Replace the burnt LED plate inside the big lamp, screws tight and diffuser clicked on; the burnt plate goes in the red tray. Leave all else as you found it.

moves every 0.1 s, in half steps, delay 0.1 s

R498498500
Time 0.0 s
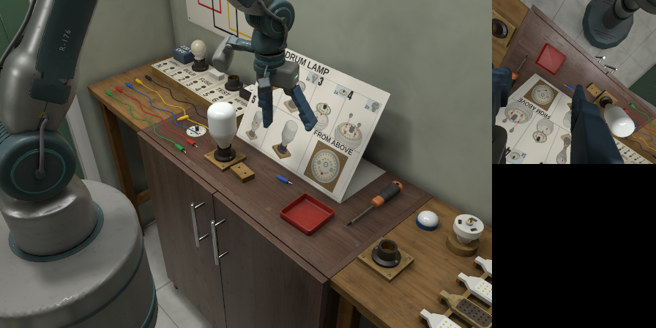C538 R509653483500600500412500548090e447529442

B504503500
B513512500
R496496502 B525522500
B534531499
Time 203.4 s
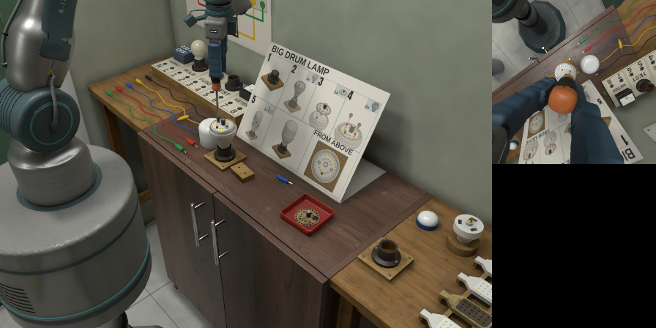C538 R479647538494600501529501596030e430528482

R505502480498622496500
R503502480498622496500
R497502478498622496500
R495500480498612496500
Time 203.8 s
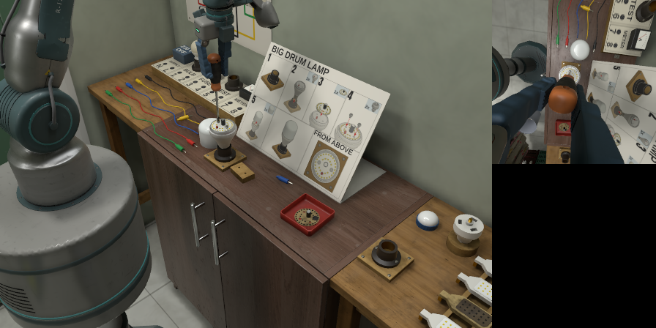C538 R480647535497600504592501540030e429526479

R495492490
R498486500496500498500
R501484510498438498500
R501490514500400500500
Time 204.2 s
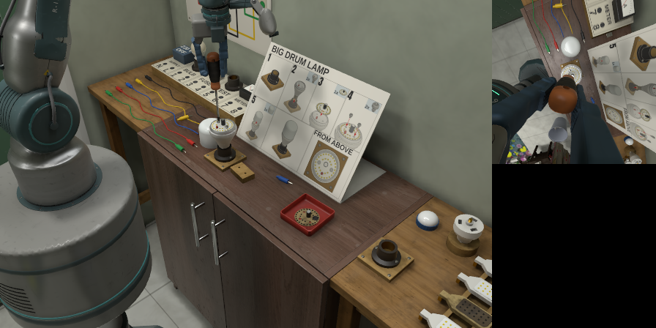C538 R480646533500600503599500513030e427525477

R499496516502382502500
R495498518502380502500
R491498516502378500500
R487498513502378500500
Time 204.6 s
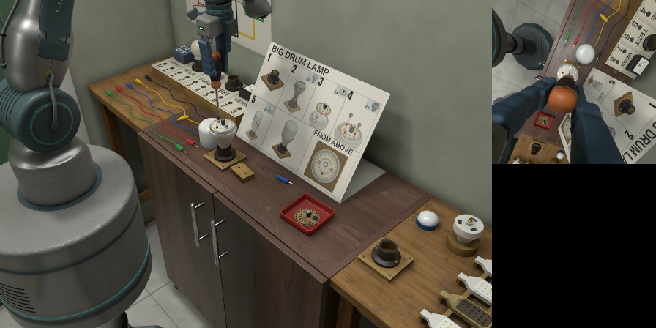C538 R480645537497600502556501583030e428526479

R483498511502378502500
R482498507502380502500
R480498503502380502500
R478496501502378500500
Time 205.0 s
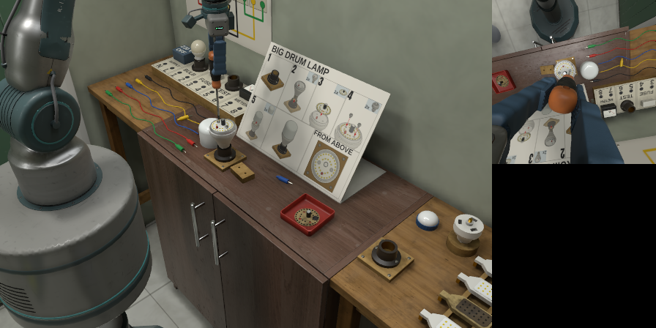C538 R477645539496600499471500596030e428527482

R478496497500378500500
R482498491500378500500
R485498487500378502500
R487498485500380502500
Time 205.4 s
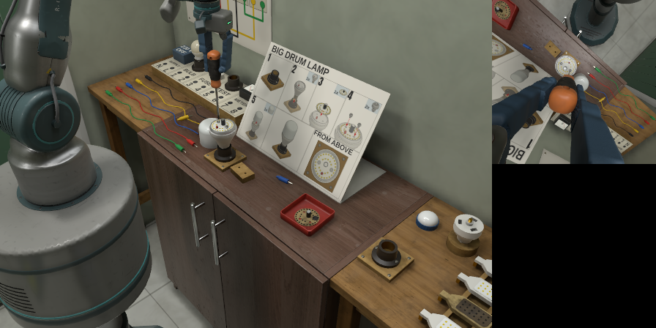C538 R473645539498600497407500537030e425526481

R489496483500380500500
R493498482500378500500
R497498480498378500500
R501498480498378500500
